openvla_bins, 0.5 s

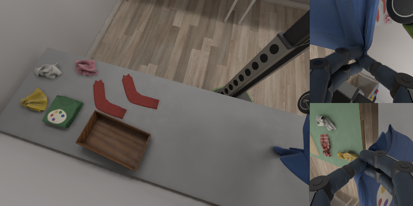R 774 350 474, 56 43 70, -78 -2 63, 0, tips 0 -3 143, 12 6 146, -12 9 147. L 896 -20 609, -80 -4 60, -53 -43 -73, 0, tips 0 5 144, 12 -7 147, -12 -4 146. Base. Camera 1835, 1 -34 -94

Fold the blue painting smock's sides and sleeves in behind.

94 130 162 130 119 131 0 128 128 128 128 128 128 128 128 128 93 129 163 125 138 125 1 128 128 128 128 128 128 128 128 128 128 128 128
